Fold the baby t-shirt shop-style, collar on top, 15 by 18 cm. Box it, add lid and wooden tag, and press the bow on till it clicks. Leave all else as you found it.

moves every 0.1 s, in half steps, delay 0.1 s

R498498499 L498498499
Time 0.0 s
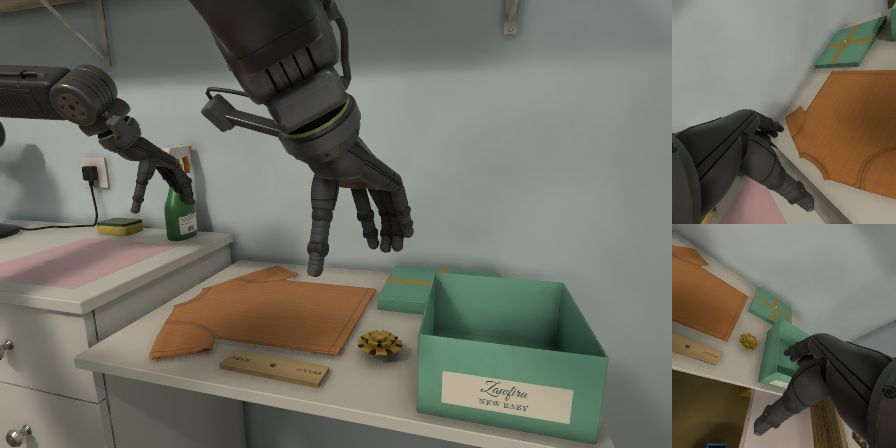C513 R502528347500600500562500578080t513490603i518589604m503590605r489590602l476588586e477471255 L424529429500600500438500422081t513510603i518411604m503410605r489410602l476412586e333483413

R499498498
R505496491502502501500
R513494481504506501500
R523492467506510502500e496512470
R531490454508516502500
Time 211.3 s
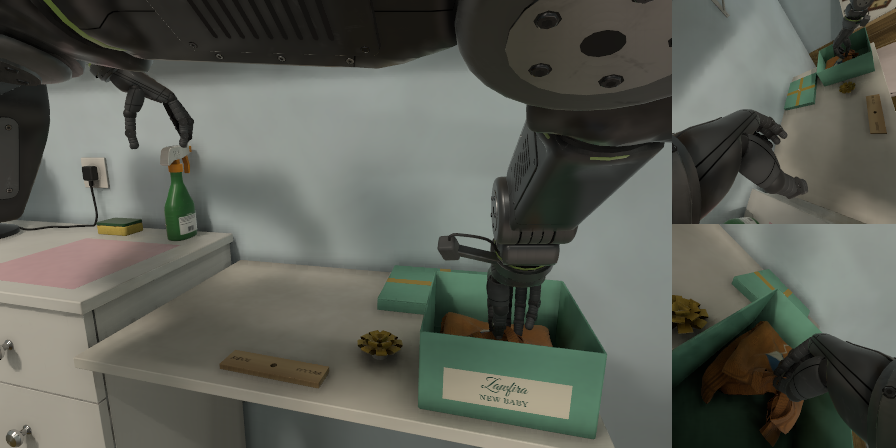C513 R551564374499600498530502595000t514536603i518548605m503549605r490543603l477544592e523483291 L429503420500600500408500462059t512497605i518425606m503425605r489424603l477423591e337460442

R495500495489500503500
R496500493487500503500
R496502491487500503500
R496502491484500504500
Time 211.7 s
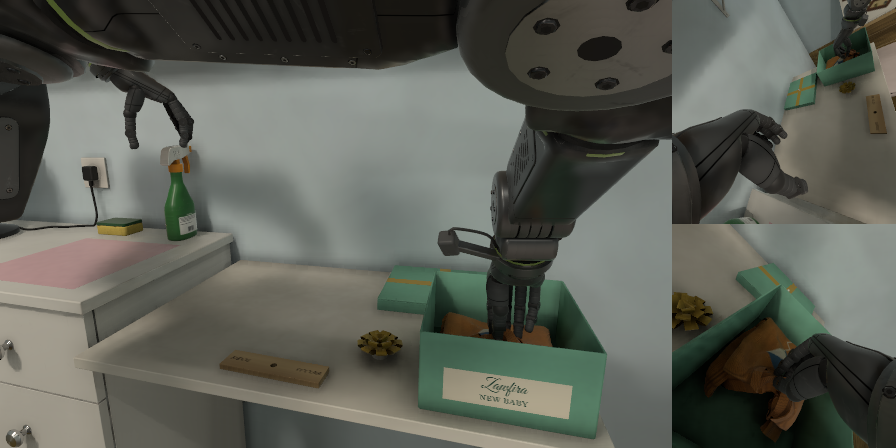C513 R550564373497600491530509595000t514536603i518548605m503549605r490543603l477544592e523483292 L429503420500600500408500462059t512497605i518425606m503425605r489424603l477423591e337460442

R494504490484500504500
R494504490484500504500
R495506488484500504500e507498519
R495506488484500506500
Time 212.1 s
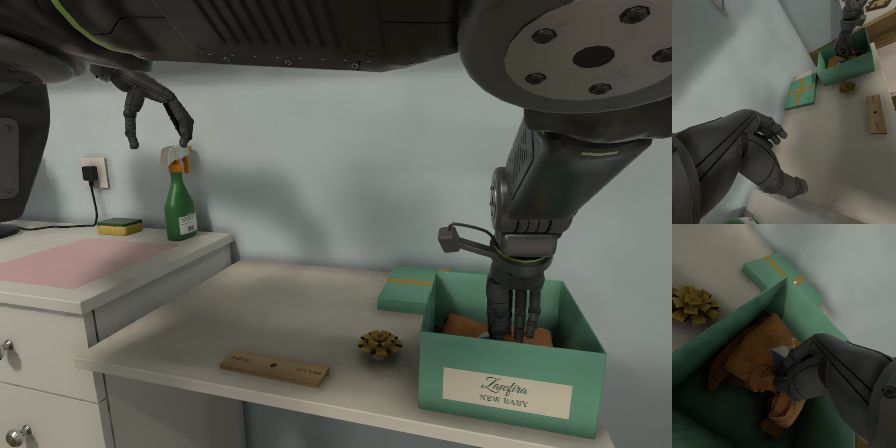C513 R550565371495598482529519594000t514536603i518548605m503549605r490543603l477544592e524484294 L429503420500600500408500462059t512497605i518425606m503425605r489424603l477423591e337460442

R493508486482500505500
R493510486482500505500
R493512486484500504500
R493514486484500504500
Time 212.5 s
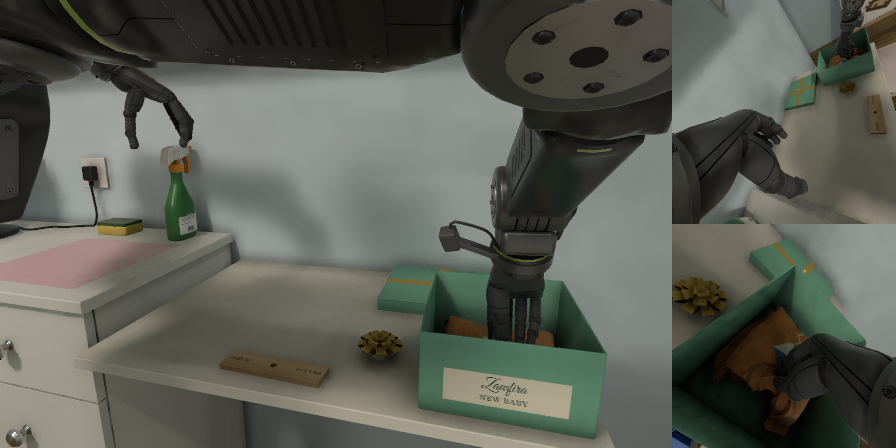C513 R549567368491596472529529591000t514536603i518548605m503549605r490543603l477544592e525484297 L429503420500600500408500462059t512497605i518425606m503425605r489424603l477423591e337460442

R492516483484500504500
R492516483486500505500
R492516483489500503500
R493516486489500503500
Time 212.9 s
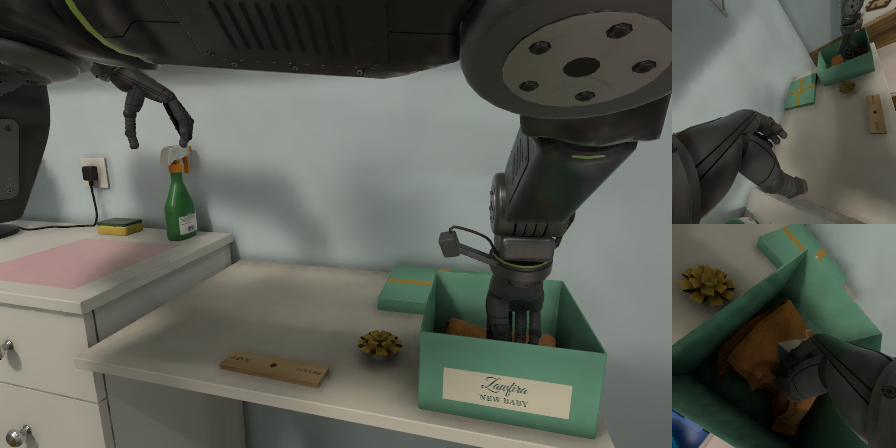C513 R548570366489593465528537589000t514536603i518548605m503549605r490543603l477544592e525484299 L429503420500600500408500462059t512497605i518425606m503425605r489424603l477423591e337460442

R493514486489500501500
R495512488491500502500
hold
hold
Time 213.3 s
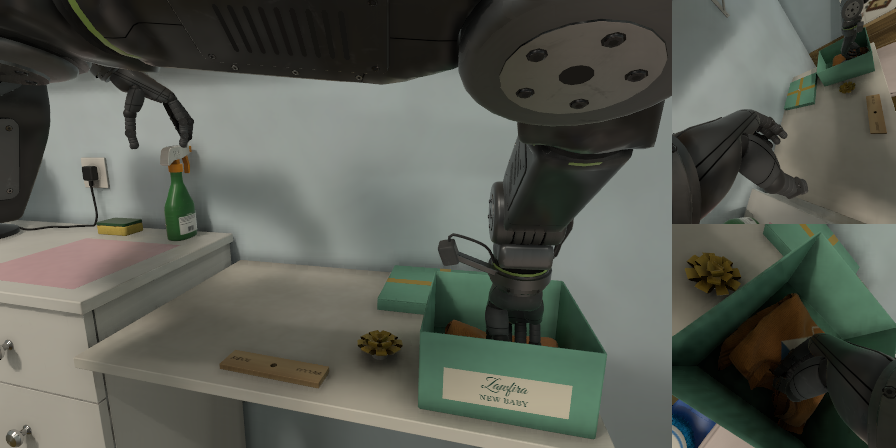C513 R547573363488591460527542587000t514536603i518548605m503549605r490543603l477544592e525485300 L429503420500600500408500462059t512497605i518425606m503425605r489424603l477423591e337460442

hold
hold
R498500501504500499500
R499500504507500498500
R500502506511500497500
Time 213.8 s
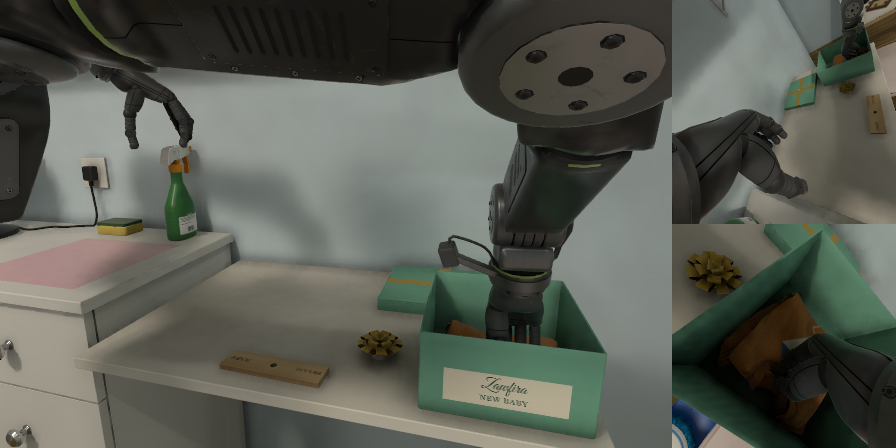C513 R547573364488591461527541587000t514536603i518548605m503549605r490542603l477544592e525485300 L429503420500600500408500462059t512497605i518425606m503425605r489424603l477423591e337460442

R502502509514500495500
R501502511518500495500
R501502511518500495500
R500502508516500494500
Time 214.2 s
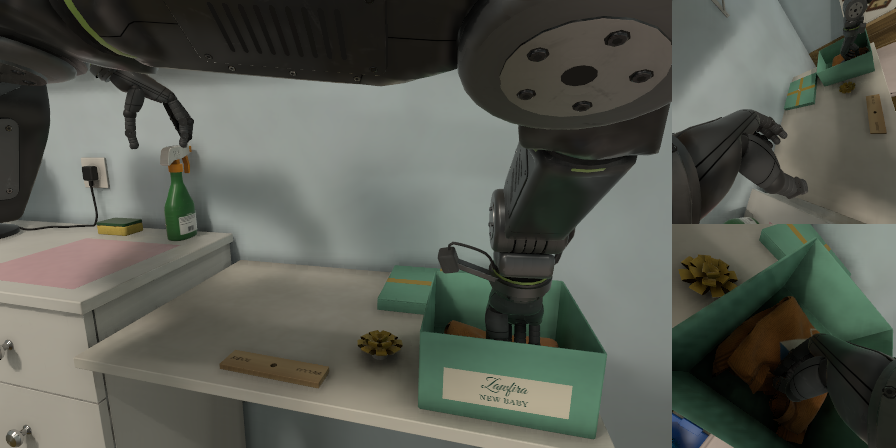C513 R548574366490594469528533590000t514536603i518548605m503548605r490542603l477544592e525485299 L429503420500600500408500462059t512497605i518425606m503425605r489424603l477423591e337460442

R500502506514500495500
R499500504t500507497i499494498m500498499r500503500l499503500
R499498502t499497500i499500499m500501500r500507500l500505500
Rt499491502i500504500m500504500r500507500l500507500
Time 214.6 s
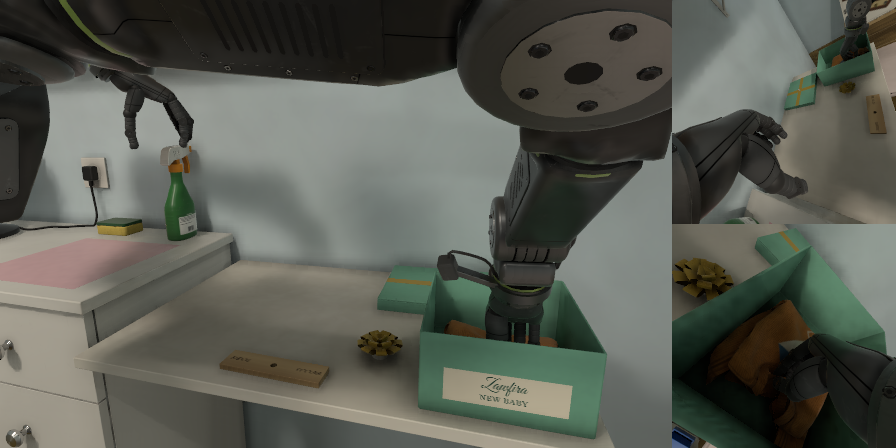C513 R549574367492597475529526592000t513536603i518548605m503549605r490545602l477546592e525485297 L429503420500600500408500462059t512497605i518425606m503425605r489424603l477423591e337460442

Rt499490502i500505500m500504500r500508500l500506500
Rt499490502l500506500
Rt500496500
Rt500499500
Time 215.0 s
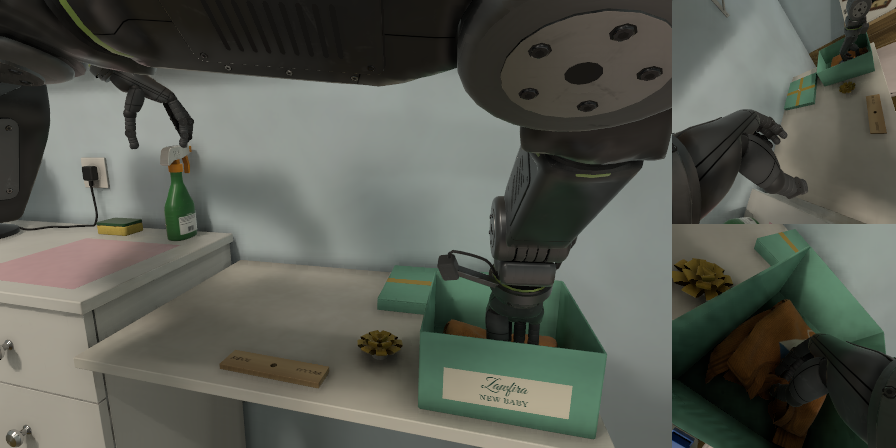C513 R549574367492597476529526592014t512526605i518552605m503552605r490552602l477553592e525485297 L429503420500600500408500462059t512497605i518425606m503425605r489424603l477423591e337460442

Rt500499500i500502500m500502500r500503500l500503500
Rt500497500i500504500m500504500r500505500l500504500
R498496499
hold
Rt500498500i500502500m500502500r500502500l500502500
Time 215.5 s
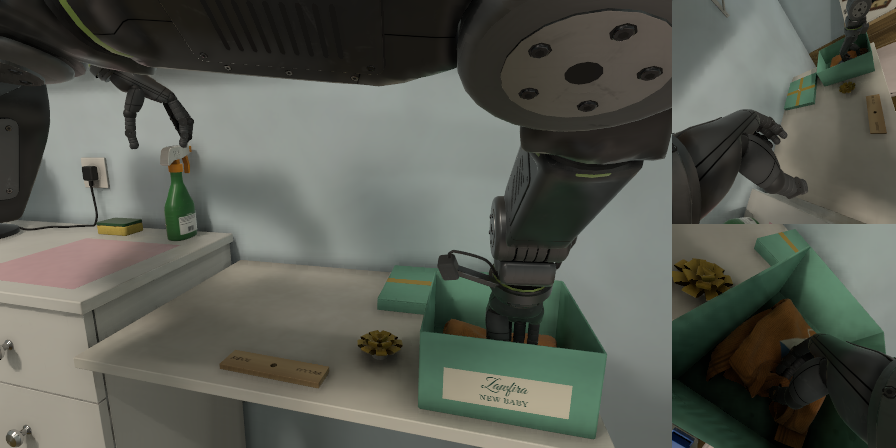C513 R549574367492597476529526592020t512523604i518556605m503556605r490557602l477558592e525485297 L429503420500600500408500462059t512497605i518425606m503425605r489424603l477423591e337460442

Rt500495500i500505500m500505500r500504500l500505500
hold
hold
hold
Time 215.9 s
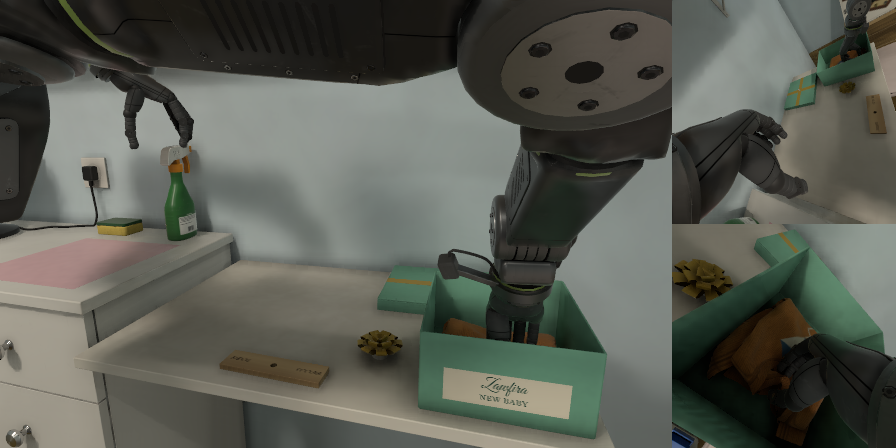C513 R549574367492597476529526592028t512519604i518560605m503560605r490560602l477562592e525485297 L429503420500600500408500462059t512497605i518425606m503425605r489424603l477423591e337460442

hold
Rt500497500i500503500m500503500r500503500l500502500
R498496499l500503500
Rr500503500
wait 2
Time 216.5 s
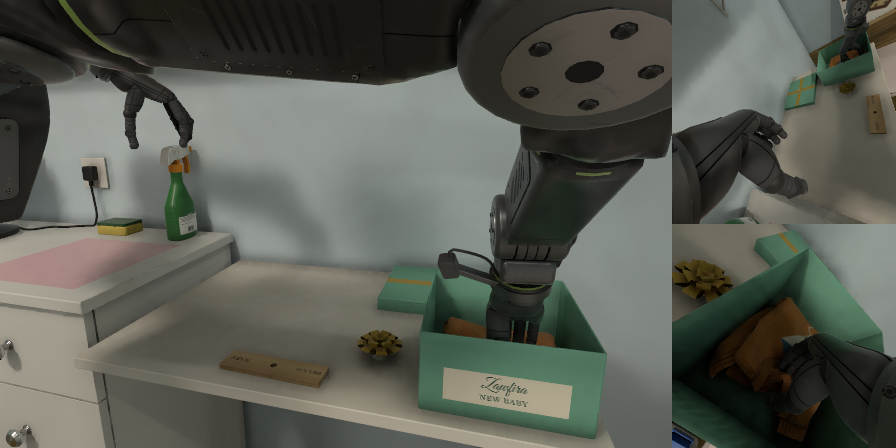C513 R549573367492597476529526592035t512515604i518563605m503563605r490564602l477566592e525485297 L429503420500600500408500462059t512497605i518425606m503425605r489424603l477423591e337460442

R496496499
hold
R498488501
R499480502
R499472502502500499500
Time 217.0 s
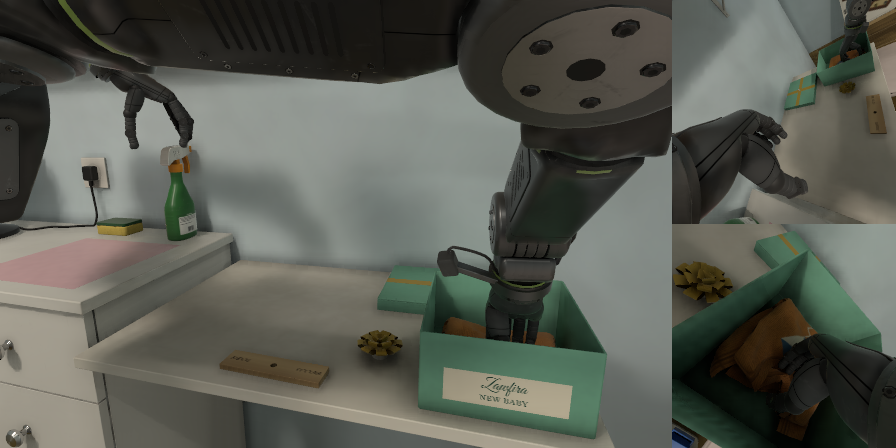C513 R549572367492597476529526592035t512515604i518563605m503563605r490564602l477566592e524485296 L429503420500600500408500462059t512497605i518425606m503425605r489424603l477423591e337460442

R499468502t501498500i500502500m500502500r500501500l500501500
R498466501504496499500
R499466504507490498500t500497500i500502500m500503500r500502500l500502500
R499468504507486498500t500498500i500502500r500502500l500502500
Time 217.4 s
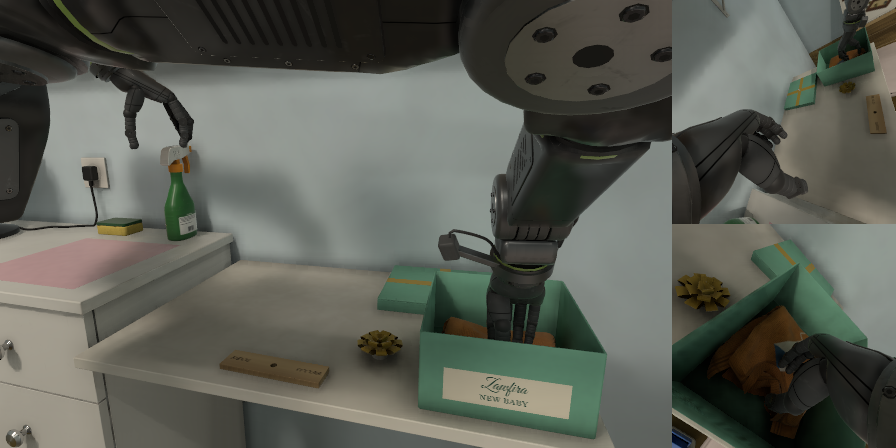C513 R549567368493597477528524593038t513514604i518565605m503565605r490565602l477567592e524484294 L429503420500600500408500462059t512497605i518425606m503425605r489424603l477423591e337460442

R498470506507484498500t500498500i500503500m500502500r500503500l500503500
R498476506506484500500i500502500
R499480504506484500500t500498500i500502500m500502500r500502500l500502500
R499484502506486500500
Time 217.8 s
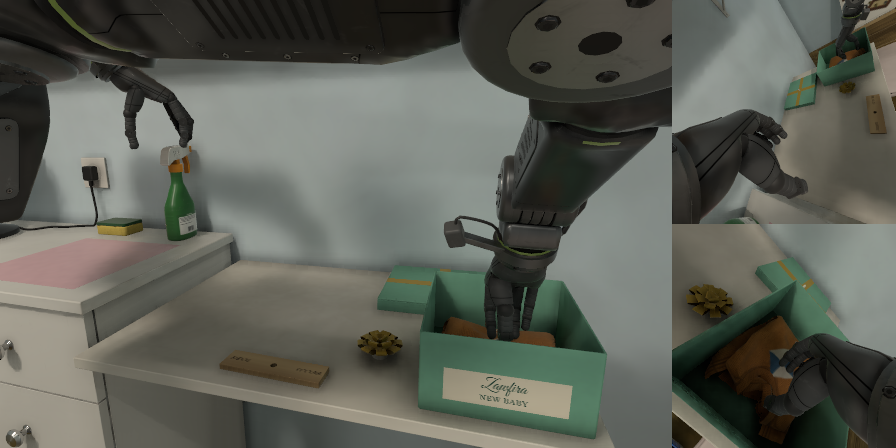C513 R549563369496598481518519596043t513512604i518567605m503567605r490568602l477570592e523483292 L429503420500600500408500462059t512497605i518425606m503425605r489424603l477423591e337460442

R499488502504488499500r500501500
R498492501
hold
hold
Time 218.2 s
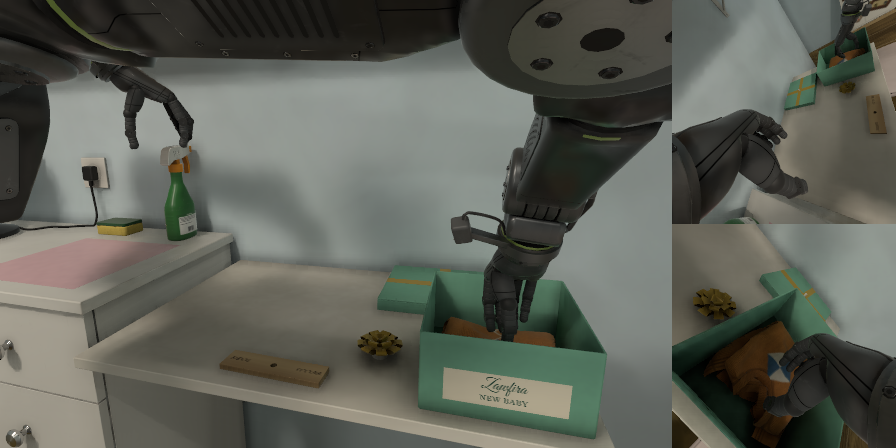C513 R549561369498598483513517598045t512511604i518568605m503568605r490568602l477570592e523482292 L429503420500600500408500462059t512497605i518425606m503425605r489424603l477423591e337460442

R498498499
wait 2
R498496499501504498500
R498494501502510499500i500499500m500499500l500499500
R498494501502516499500
R499492502502520499500t500501500m500500501r500499500
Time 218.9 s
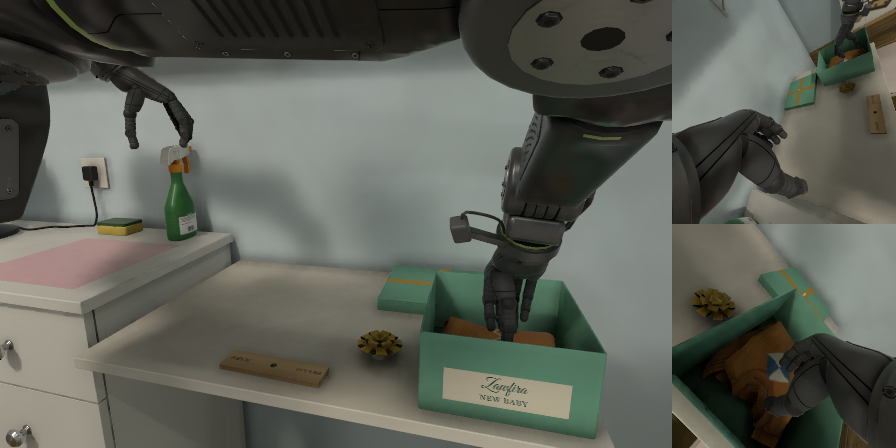C513 R549561370497599483516517597044t512511604i518568605m503568605r490568602l477570592e523482291 L429503420500600500408500462059t512497605i518425606m503425605r489424603l477423591e337460442

R499492502502524499500m500499500
R499492502502524499500m501500500l500499500
R499492502502526499500t500505500i500497500m500498500r500499500
R499492502502528499500t500501500i500500501m501500500r500499500
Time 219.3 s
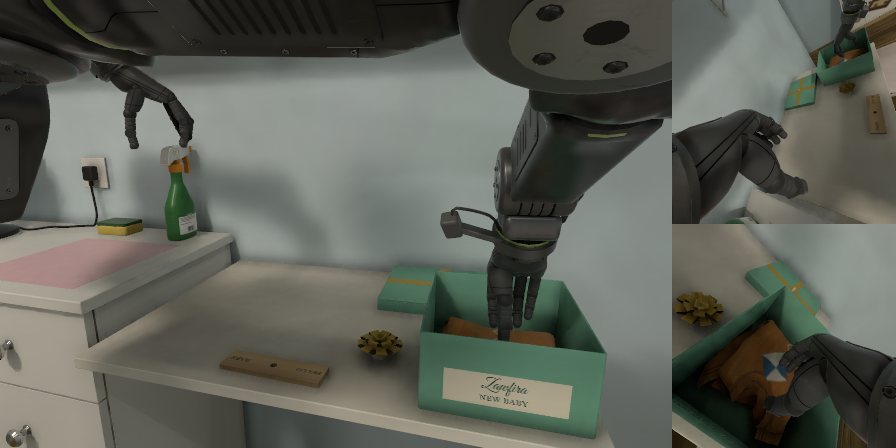C513 R550560370496599485530515594043t513511604i518567605m503567605r490568602l477569592e523482290 L429503420500600500408500462059t512497605i518425606m503425605r489424603l477423591e337460442

R499492502505532497500t500505500i500497500m500498500
R499492502505534497500t500499500i500499500m500499500r500499500l500499500
R499492502505536497500r500499500
R499494502502536499500t500499500m500499500r500498500l500498500
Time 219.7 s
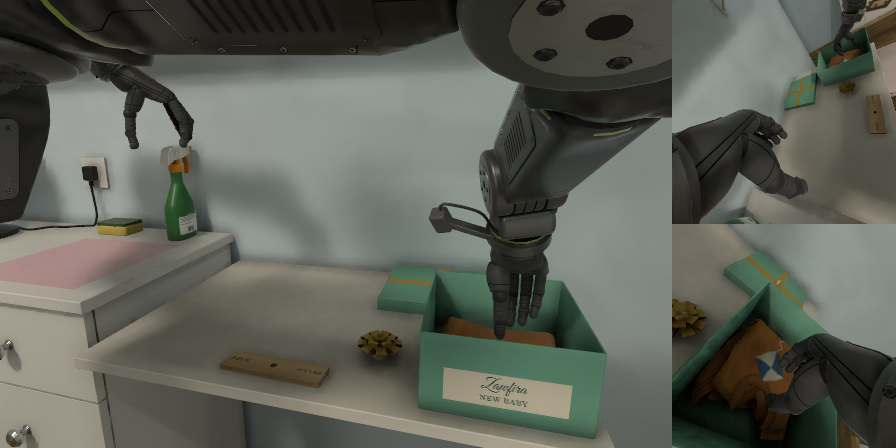C513 R550559370495599488545513589038t513515604i518565605m504566605r490567602l477568592e522482289 L429503420500600500408500462059t512497605i518425606m503425605r489424603l477423591e337460442

R499494502502536499500l500499500
R499494502505538497500l500499500
R498494499505540497500t500505500i500497500m500499500
R498496499505540497500t500502500i500499500m500498500r500499500l500499500
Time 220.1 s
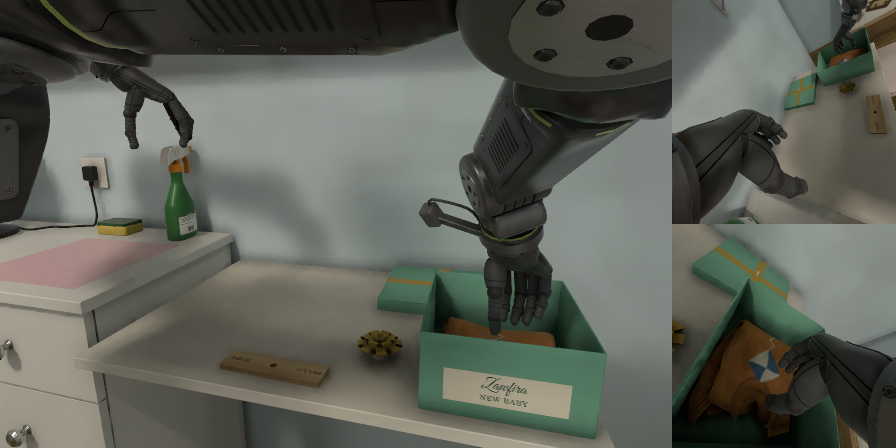C513 R550558371493599492565511575038t513514604i518565605m504565605r490565602l477567592e522482289 L429503420500600500408500462059t512497605i518425606m503425605r489424603l477423591e337460442

R498496499503540497500t500505500i500497500
R498498499503540497500t500499500i500499500r500498500l500498500
R498498499501542496500t500499500
R496500499502542494500t500499500m500499500
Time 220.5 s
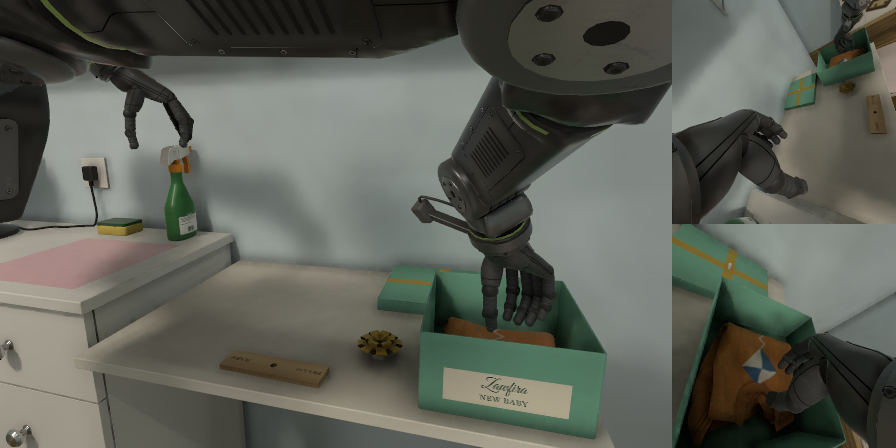C513 R550558371493600495581508558033t513517605i518562605m504563605r490564602l477565592e523483291 L429503420500600500408500462059t512497605i518425606m503425605r489424603l477423591e337460442

R496500499502542494500e509500521
R499500498502540494500t500501500i500499500m500499500r500499500l500499500
R499502498501540496500t500505500i500497500
R499504498501538496500t500502500i500499500m500499500r500498500
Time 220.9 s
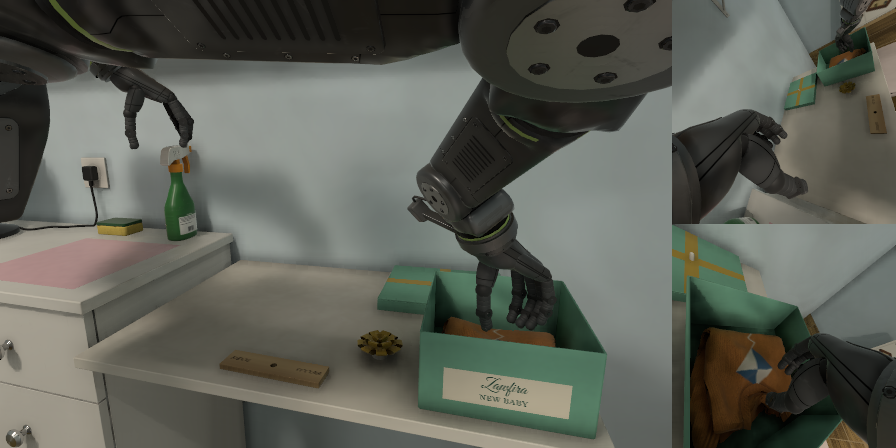C513 R550558371495600498593505536033t513516605i518562605m504562605r490563602l477564592e524483294 L429503420500600500408500462059t512497605i518425606m503425605r489424603l477423591e337460442

R499504498501538496500t500506499i500497500m500498500r500499500l500499500
R499504498501536496500t500499500i500501500r500499500
R497504497501536496500t500499500i500501500l500499500
R496506499501536496500i500501500r500499500l500499500
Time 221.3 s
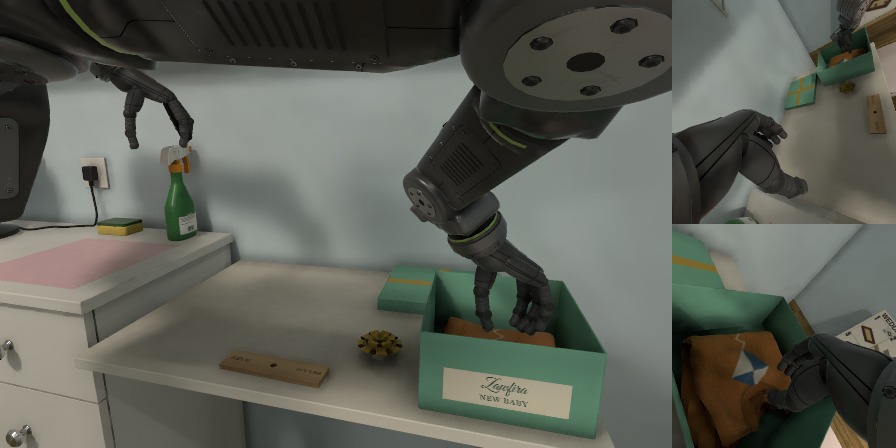C513 R550559371497600499599503517027t513521604i518559605m504561605r490561602l477563592e525484297 L429503420500600500408500462059t512497605i518425606m503425605r489424603l477423591e337460442

R496506499499534496500l500499500
R499506498499532496500t500501500l500499500
R499508498499530496500t500501500i500499500
R499510498501528496500
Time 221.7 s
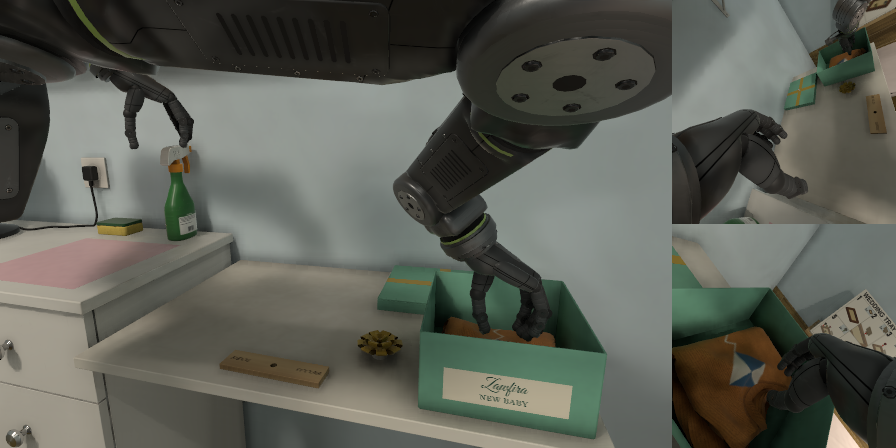C513 R550561371499600500600501494029t513519604i518560605m504560605r490560602l477562592e526486302 L429503420500600500408500462059t512497605i518425606m503425605r489424603l477423591e337460442

R497518497501524498500e504506530
R497524497501522498500
R497528497500520500500t500499500
R497528497500518500500
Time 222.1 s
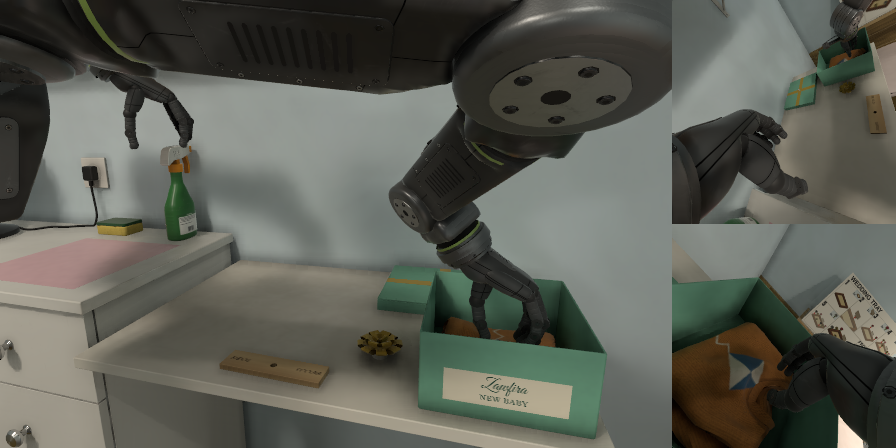C513 R550564370500600500598500480028t513520604i518560605m504560605r490560602l477562592e526487307 L429503420500600500408500462059t512497605i518425606m503425605r489424603l477423591e337460442

R497520497
hold
hold
hold
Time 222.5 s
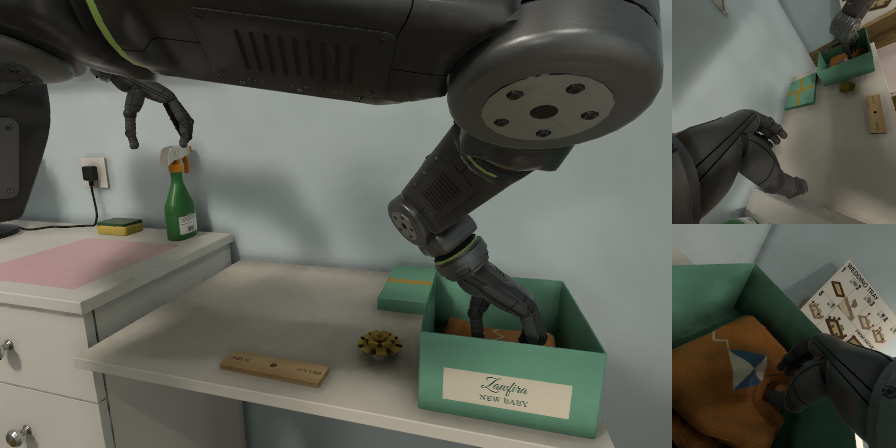C513 R550567370500600500596500473028t513519604i518560605m504560605r490560602l477562592e526488309 L429503420500600500408500462059t512497605i518425606m503425605r489424603l477423591e337460442

R497502497
R493504494500498500500
R489510493500496500500
R490512491500494500500
R490516491
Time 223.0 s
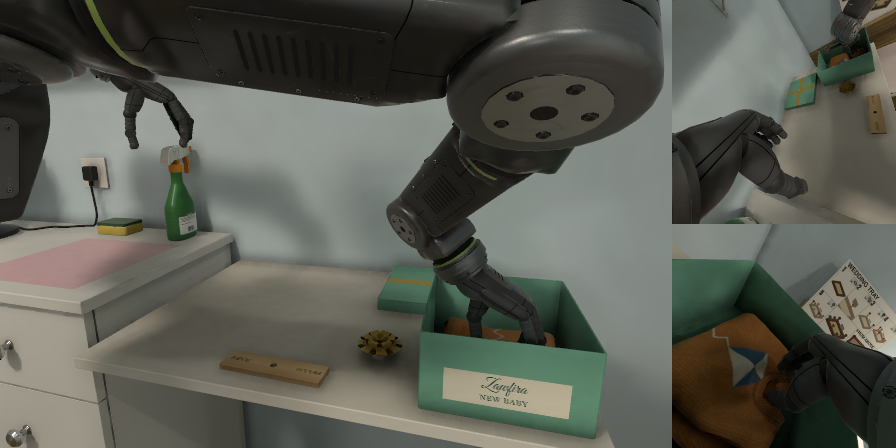C513 R549569369500600500597500475029t513519604i518560605m504560605r490560602l477562592e526489308 L429503420500600500408500462059t512497605i518425606m503425605r489424603l477423591e337460442

R491516494500496500500
R495518497
R497518497
R497516497
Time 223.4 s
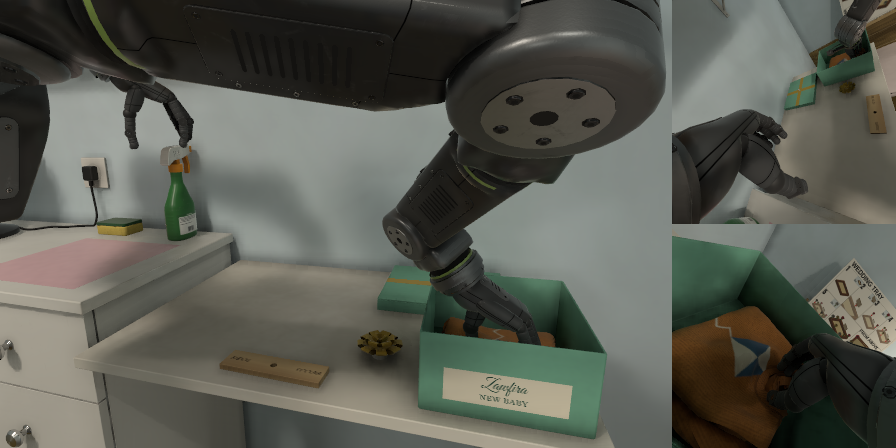C513 R548572368500600500597500477029t513519604i518560605m504560605r490560602l477562592e526490308 L429503420500600500408500462059t512497605i518425606m503425605r489424603l477423591e337460442

R499514498t500497500i500503500m500503500r500503500l500503500
R499508498t500496500i500504500r500504500
Rt500497500m500503500l500503500
hold
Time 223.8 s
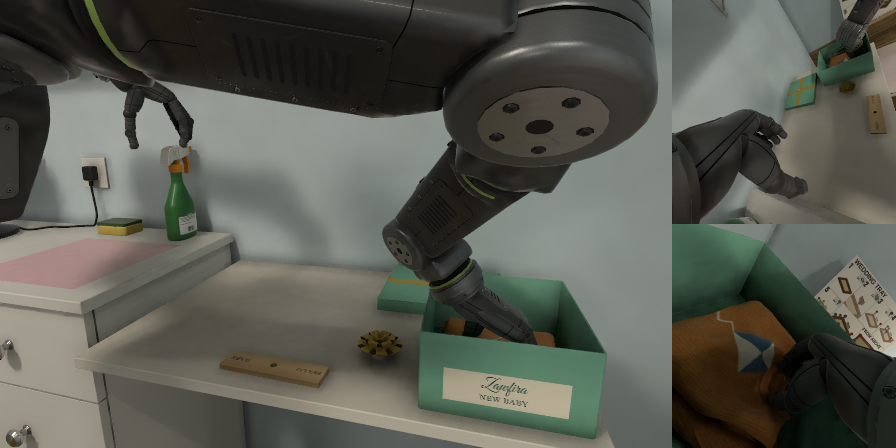C513 R548574368500600500597500477034t512516604i518562605m504563605r490563602l477565592e526490309 L429503420500600500408500462059t512497605i518425606m503425605r489424603l477423591e337460442

Rt500498500i500502500m500502500r500502500l500502500
Rt500495500i500504500m500504500r500504500l500504500
R497498497i500504500m500504500l500504500
hold
hold
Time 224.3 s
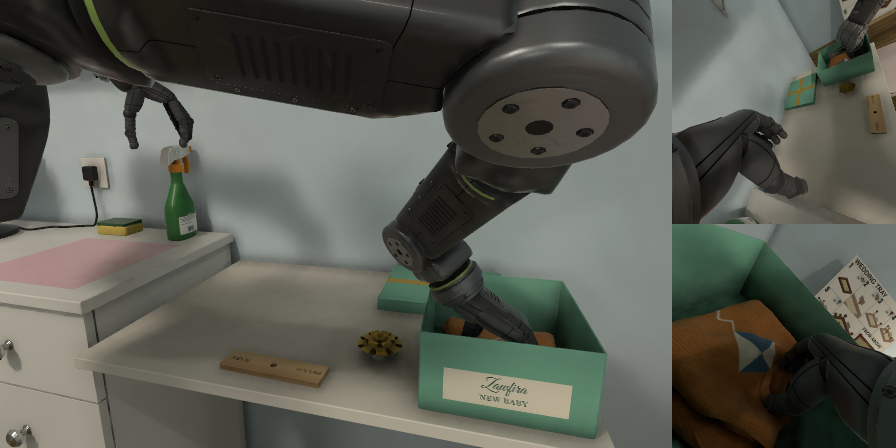C513 R548574368500600500597500477041t512512604i518566605m504566605r490567602l477569592e526490309 L429503420500600500408500462059t512497605i518425606m503425605r489424603l477423591e337460442

hold
Rt500498500i500502500m500502500r500502500l500502500
Rt500496500i500504500m500504500r500504500l500503500
Ri500504500l500503500
Rl500502500
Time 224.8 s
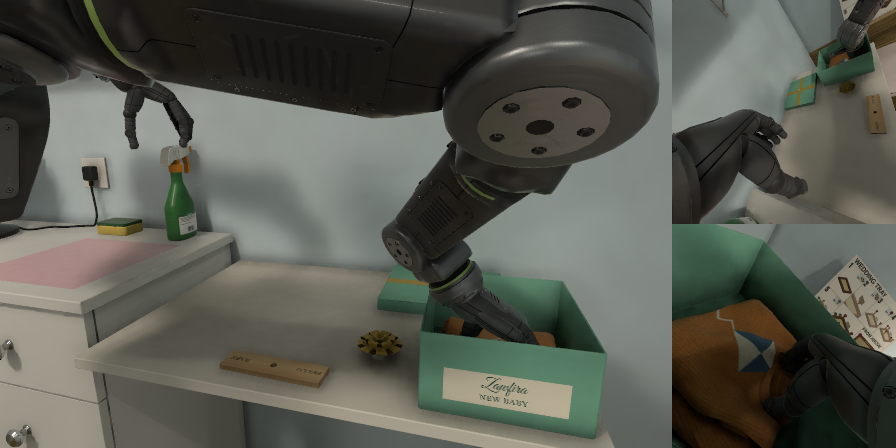C513 R548574368500600500597500477049t512508604i518570605m503571605r490571602l477573592e526490308 L429503420500600500408500462059t512497605i518425606m503425605r489424603l477423591e337460442

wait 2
Rt500497500i500503500m500502500r500502500l500502500
Rt500495500i500505500m500504500r500504500l500504499
R496498499m500504500
hold
Rt500498500i500502500m500502500r500502500l500502499
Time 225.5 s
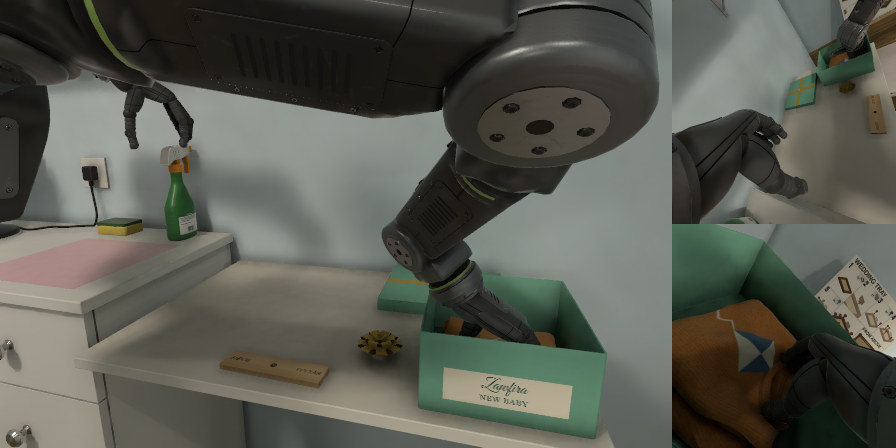C513 R548574368500600500597500477058t512504604i518575605m503575605r490575602l477577591e526490308 L429503420500600500408500462059t512497605i518425606m503425605r489424603l477423591e337460442

Rt500495500i500504500m500505500r500505500l500504499
Ri500504500
Rm500503500
hold
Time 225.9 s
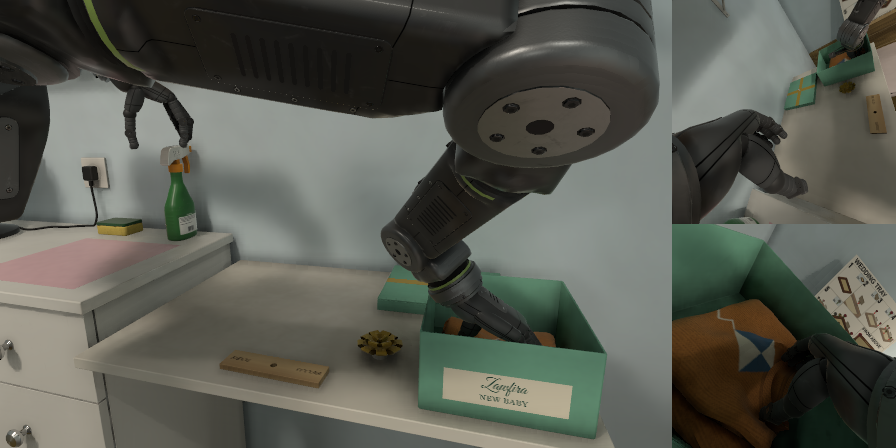C513 R548574368500600500597500477066t512500604i518579605m503579605r489580602l477580590e526490308 L429503420500600500408500462059t512497605i518425606m503425605r489424603l477423591e337460442

Rt501499500
hold
R498492499
R498484499500498500500
R498474499500496500500
R498468501500496500500
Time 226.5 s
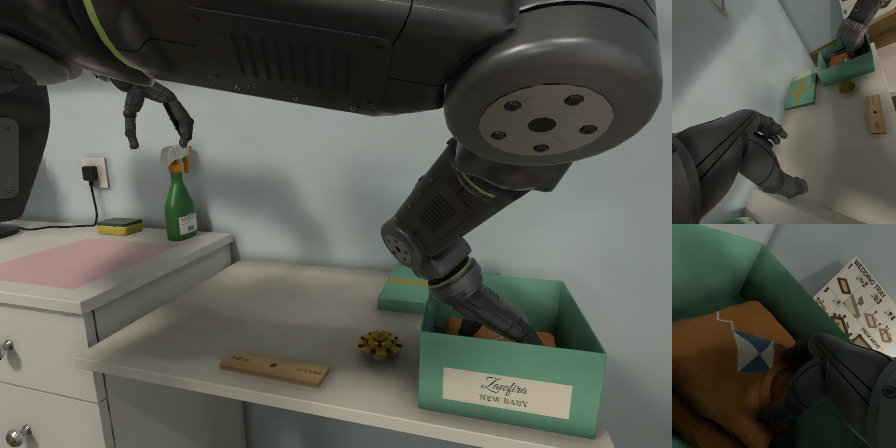C513 R548573368500600500597500477068t513499605i518579605m503579605r489580602l477581589e526490308 L429503420500600500408500462059t512497605i518425606m503425605r489424603l477423591e337460442

R498464501500494500500t500501500
R499462502500492500500r500498500l500499501
R499462504500486500500t500506500i500497500m500498500r500494500l500495502
R498464506500484500500t500501500i500498500r500499500l500501500
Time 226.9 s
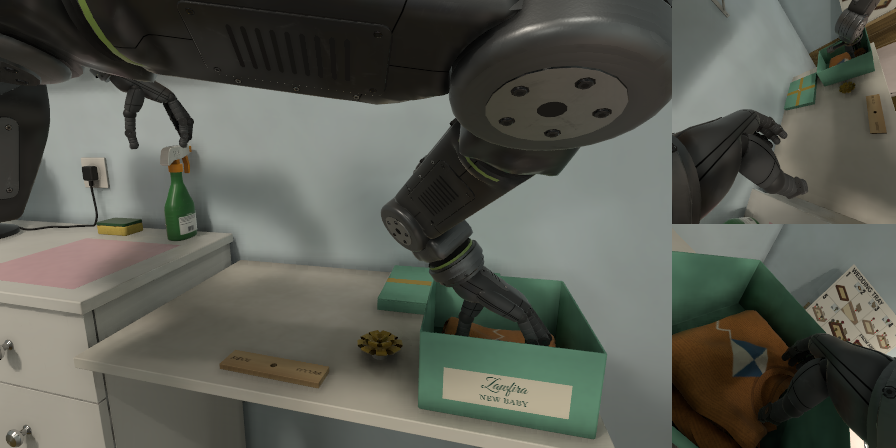C513 R548566368500600500598500482066t513501605i518579605m503579605r490578602l477579590e526487305 L429503420500600500408500462059t512497605i518425606m503425605r489424603l477423591e337460442

R500464508500482500500t500505500i500497500m500498500r500500499l500499500
R499466510500482500500t499500500i499500500r500501500
R499468512500482500500t500499500i499500500
R499472512500484500500t500499500i500500499m500499500
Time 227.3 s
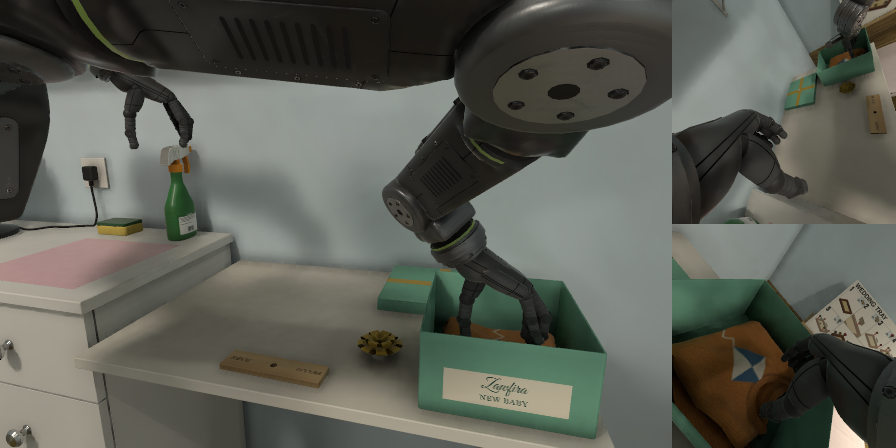C513 R548561370500600500600500492061t513503605i517577605m503577605r489578602l478576591e526486302 L429503420500600500408500462059t512497605i518425606m503425605r489424603l477423591e337460442

R499478512500486500500t500499500i501500500
R499484510500488500500
R498488506
hold
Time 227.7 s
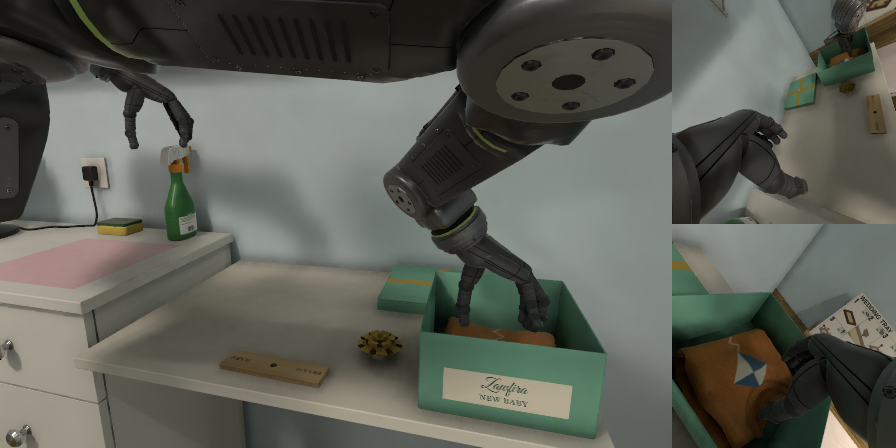C513 R548558372500600500600500500062t513502605i518577605m503577605r490577602l478576591e526485301 L429503420500600500408500462059t512497605i518425606m503425605r489424603l477423591e337460442

R498496499
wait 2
R502500499500502500500
R504500499501504502500
R509502498501508502500
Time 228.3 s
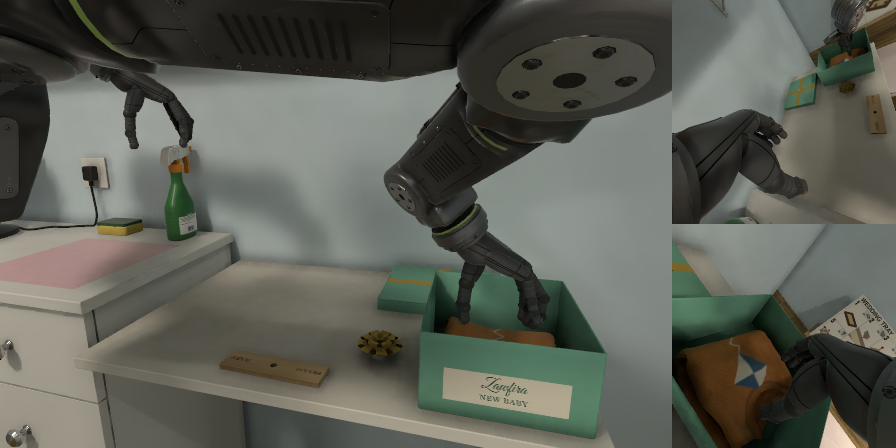C513 R548557372500600500600500501062t513502605i518577605m503577605r490577602l478576591e526485301 L429503420500600500408500462059t512497605i518425606m503425605r489424603l477423591e337460442

R511504497501510504500
R513506497501512504500
R513508497500512506500
R513512497500512506500
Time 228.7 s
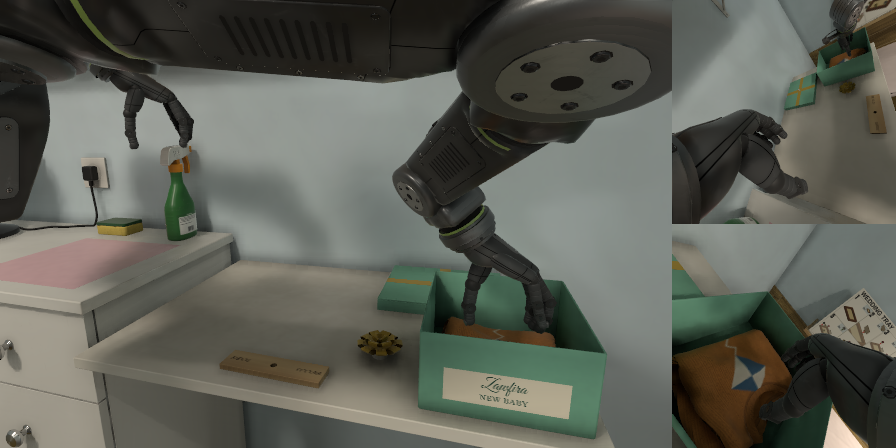C513 R550558372497600501600503495062t513502605i518577605m503577605r490577602l478576591e526485302 L429503420500600500408500462059t512497605i518425606m503425605r489424603l477423591e337460442

R513514497500514506500e504498518
R513518497502516507500
R511518497502516507500
R509520498500516506500
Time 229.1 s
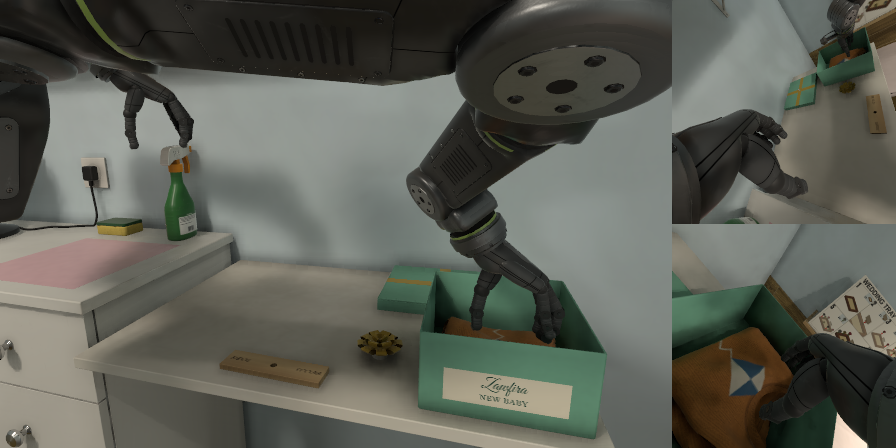C513 R553561372493600501599507487062t513502605i518577605m503577605r490577602l478576591e526485304 L429503420500600500408500462059t512497605i518425606m503425605r489424603l477423591e337460442

R505522497500514506500
R502524499500512506500
R501526498501508504500
R500526500
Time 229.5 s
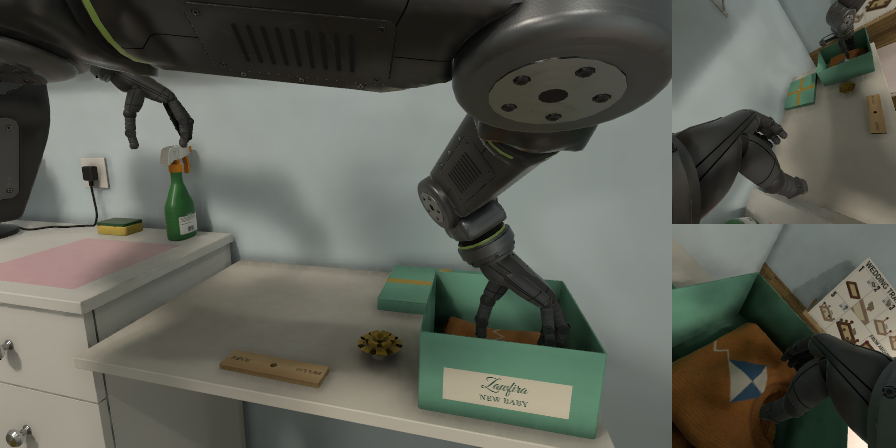C513 R554566371489599503597512478062t513502605i518577605m503577605r490577602l478576591e526487307 L429503420500600500408500462059t512497605i518425606m503425605r489424603l477423591e337460442

R499526498
R498528499
R498526499
R498524499
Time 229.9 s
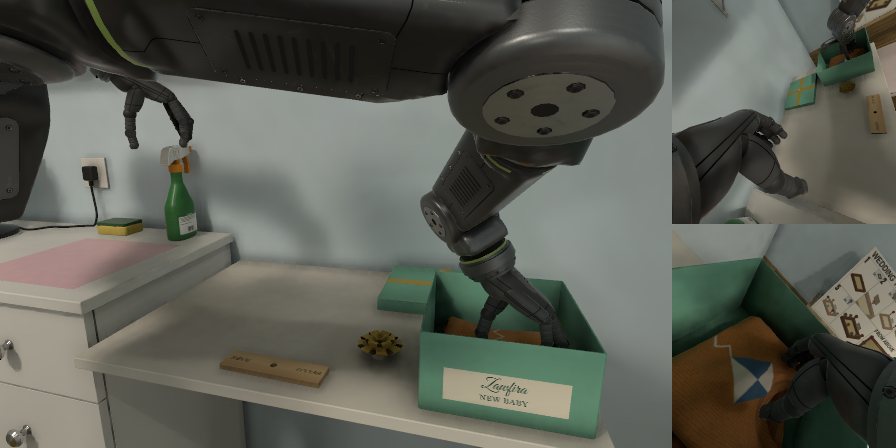C513 R554570371488599503597512477062t513502605i518577605m503577605r490577602l478576591e526488309 L429503420500600500408500462059t512497605i518425606m503425605r489424603l477423591e337460442

R496520499
R496512499
R494506500
R491502502
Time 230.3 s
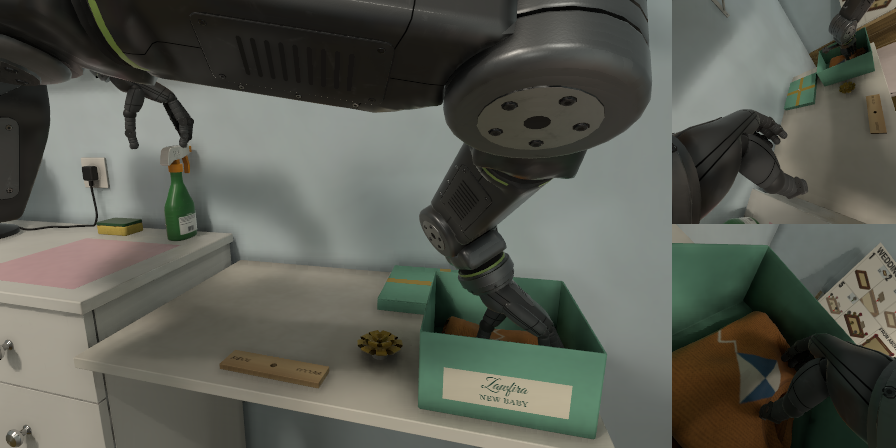C513 R554574372488599503597512477062t513502605i518577605m503577605r490577602l478576591e526489310 L429503420500600500408500462059t512497605i518425606m503425605r489424603l477423591e337460442

R489502503i499499500
R487500503
R487500503
R487500503i500498500
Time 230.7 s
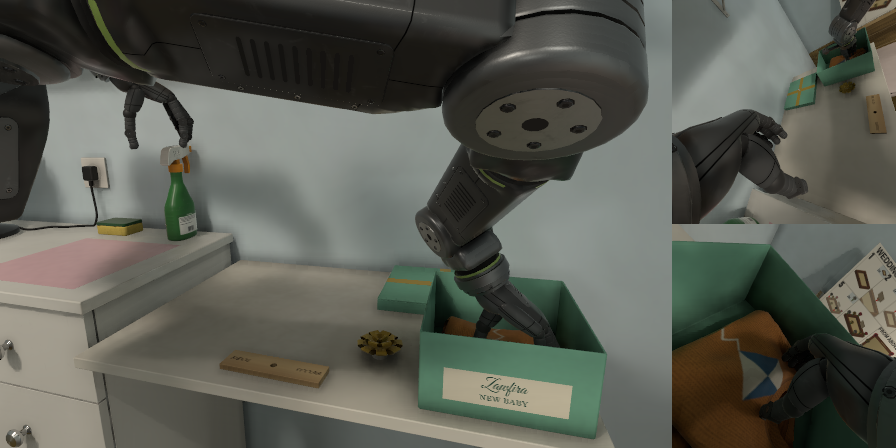C513 R553574372489599503597512477063t513502605i517578605m503577605r490577602l478576591e526490310 L429503420500600500408500462059t512497605i518425606m503425605r489424603l477423591e337460442

R486500505
R487500503m500499501
R489500503
hold
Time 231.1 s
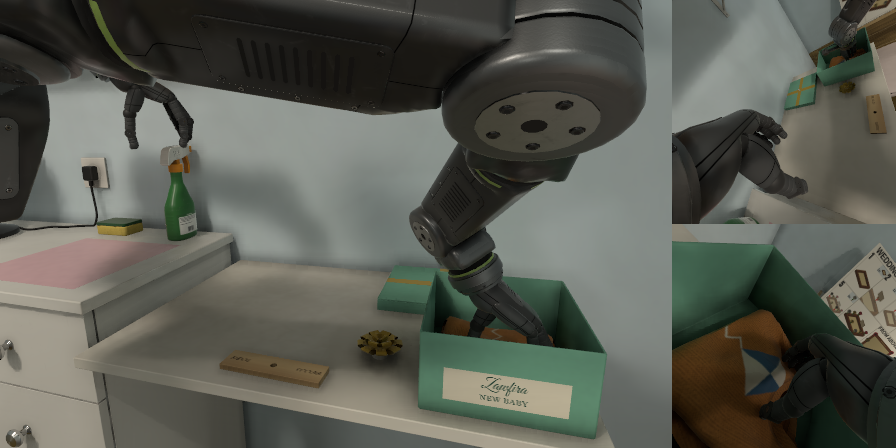C513 R551574373489599503597512477062t513502605i517577605m503578605r490577602l478576591e526490311 L429503420500600500408500462059t512497605i518425606m503425605r489424603l477423591e337460442

hold
Ri501499500m500498500
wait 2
R496500501500502500500m500498500
R493500502i500499501
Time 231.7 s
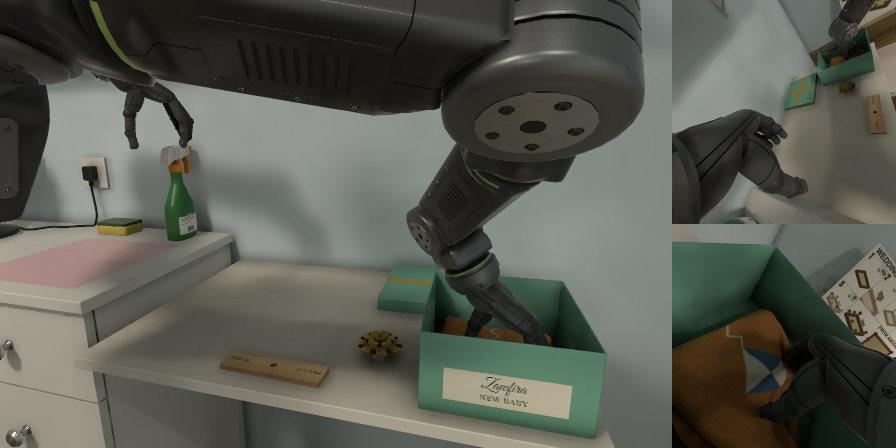C513 R551574373489599503597512477062t513502605i518576605m503577605r490577602l478576591e526490311 L429503420500600500408500462059t512497605i518425606m503425605r489424603l477423591e337460442

R491500504500504500500
R489500503m500498500
R489500503501504502500i500499500
R491500504501504502500
